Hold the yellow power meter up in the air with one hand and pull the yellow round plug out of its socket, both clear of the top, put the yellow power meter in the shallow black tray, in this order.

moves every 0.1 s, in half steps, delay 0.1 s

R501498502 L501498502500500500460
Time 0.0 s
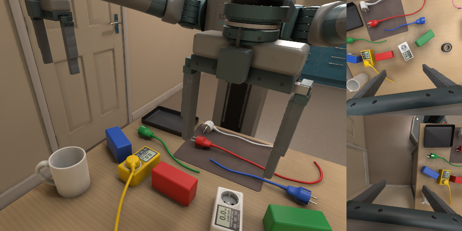C529 R422550399500600500581500441128e419493484 L524555318500600500581500441128e607498336

L495502510497500502460
L486508523493500504462
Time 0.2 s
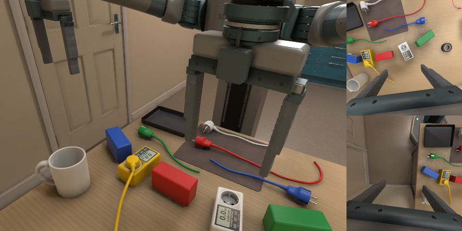C529 R422550399500600500581500441128e419493484 L524555318500600500581500441101e607498336

L469518545488500510500
L450526567479498516500
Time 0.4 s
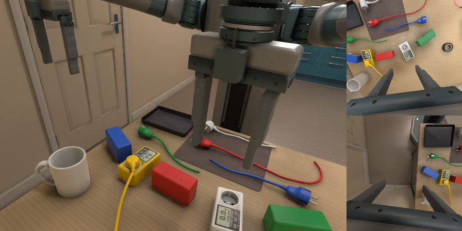C529 R422550399500600500581500441128e419493484 L522556320499600498581500441079e607498335

L437534587474498519500
L428538600469498522500
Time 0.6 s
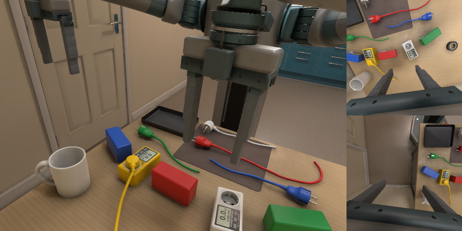C529 R422550399500600500581500441128e419493484 L518558325495599492581499442079e607499335

L424542605468498525500
L422542608468500525500
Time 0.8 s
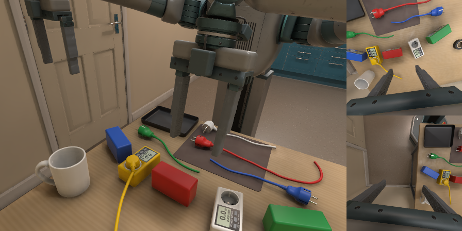C529 R422550399500600500581500441128e419493484 L512561333489598482582499442079e605499335

L422542608468500525500
L422540608468500525500
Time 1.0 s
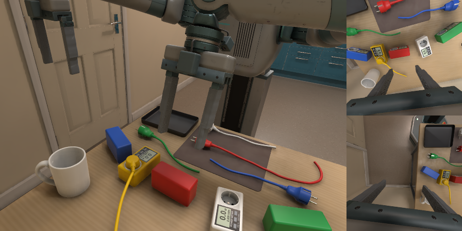C529 R422550399500600500581500441128e419493484 L505565342483595473582499443079e600501336

L421542607468498525500
L421546604470498524500
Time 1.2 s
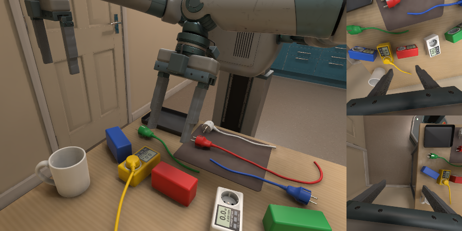C529 R422550399500600500581500441128e419493484 L499569350477590464582499443079e593502337

L427560586473498522500e384538538
L436578559478500518500e403556533
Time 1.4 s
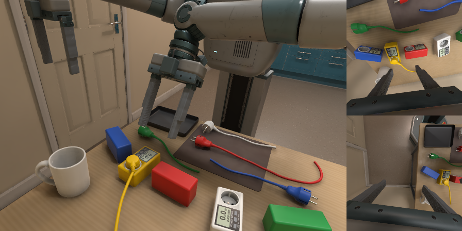C529 R422550399500600500581500441128e419493484 L492573359471585456583499444079e583504339

L453582530484500512500
R504496500 L469570508
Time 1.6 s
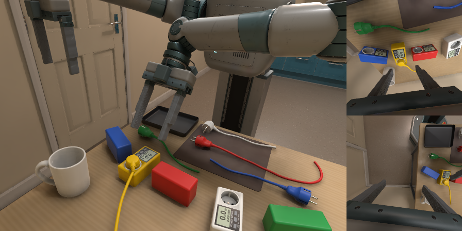C529 R422550399500600500581500441128e419493484 L486579363468581451583499444079e574508343

L485550498
hold
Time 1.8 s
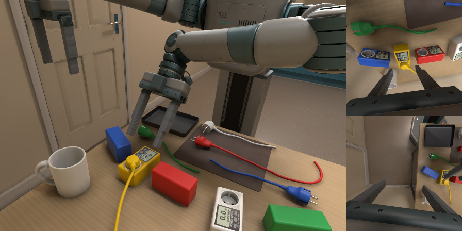C529 R422550399500600500581500441128e419492484 L484585364466579449583499444079e570512344

hold
hold
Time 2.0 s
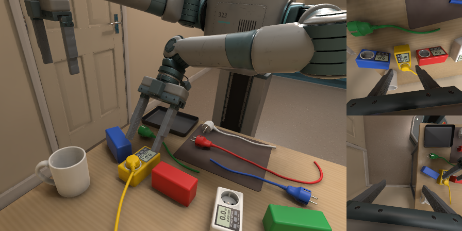C529 R422550399500600500581500441128e419492484 L483587363466579449583500444079e569515344

hold
hold
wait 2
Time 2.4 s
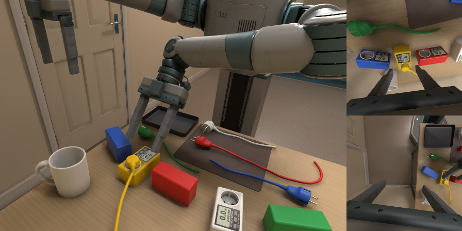C529 R422550399500600500581500441128e418492484 L483588363466579449583500444079e569515344

L506496501
hold
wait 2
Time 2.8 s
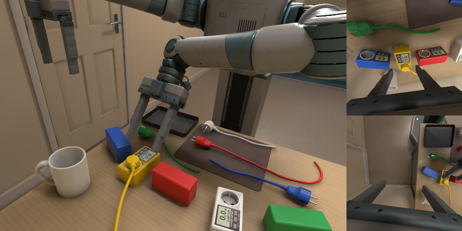C529 R422550399500600500581500441128e419492484 L483587363466579449583500444079e569515344

L502500499
L499514491
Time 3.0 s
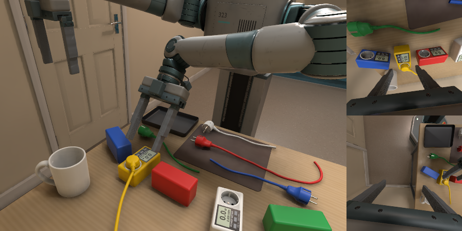C529 R422550399500600500581500441128e418492484 L483587363466579449583500444079e569515344

L495530484
L491550478
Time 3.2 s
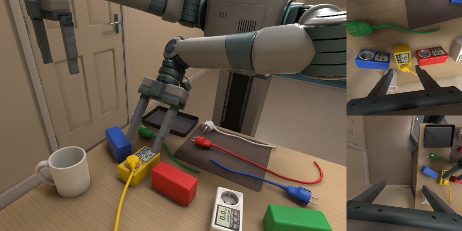C529 R422550399500600500581500441128e419492484 L483589363466579449583500444079e569515344

L488562477499500503500
L493566481
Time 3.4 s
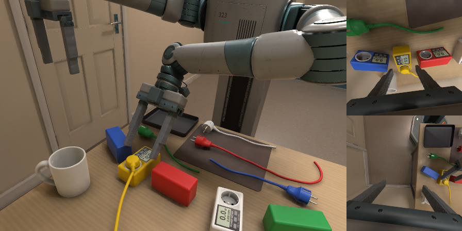C529 R422550399500600500581500441128e419492484 L482593361466579449583500444079e570517344

L494560487
L498552494
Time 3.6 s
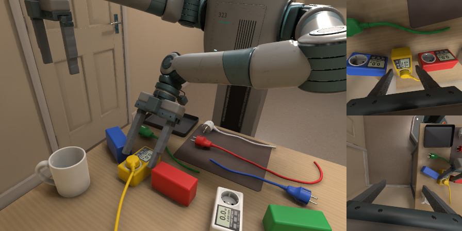C529 R422550399500600500581500441128e419492484 L481599359466579449583500444079e570521344

L502544499
L507538500499500498460
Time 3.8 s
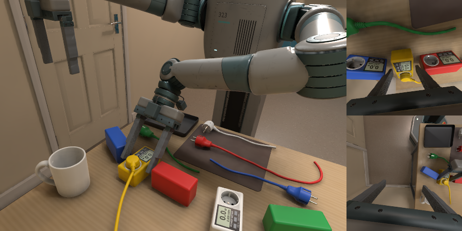C529 R422549399500600500581500441128e418492484 L480601359464578449583502444078e570524344

L507538500500500496460
L508536495497500492460
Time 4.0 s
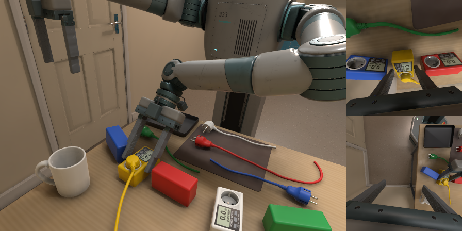C529 R423549400500600500581500441128e418492484 L480601359462578450583505444060e571525344

L508536495496500490490
L508536495500500493490
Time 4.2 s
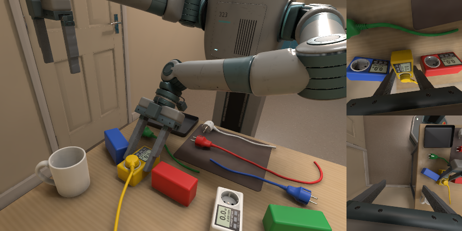C529 R422549400500600500581500441128e419492483 L480601359463577448583502444060e570525344

L507534496502500496490
L507534496
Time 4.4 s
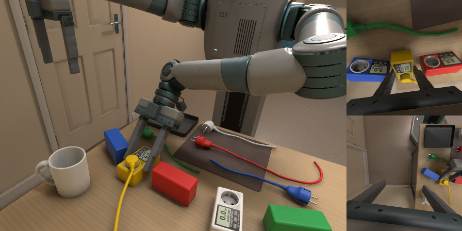C529 R422550400500600500581500441128e419492483 L480601359464577447583501444060e569525345

hold
hold
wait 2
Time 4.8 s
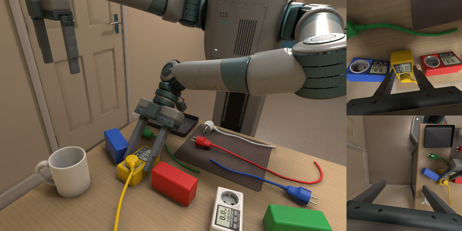C529 R422549399500600500581500441128e419492483 L480601359464577447583501444060e569525345

L510528496
L512524500
L519522507
L527522516
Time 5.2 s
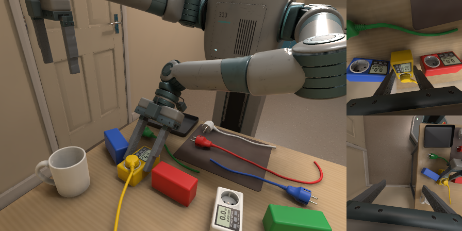C529 R422550399500600500581500441128e419492483 L480601359464577447583501444060e569525345

L533524522
L531528523
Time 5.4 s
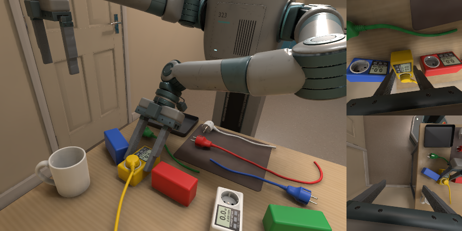C529 R422550399500600500581500441128e419492483 L481601360464577447583501444060e569525345

L522530517
L517534513
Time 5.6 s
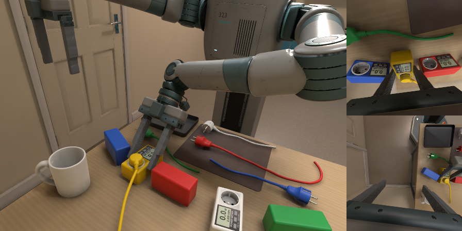C529 R422549399500600500581500441128e419492483 L483601361464577447583501444060e570525344

hold
hold
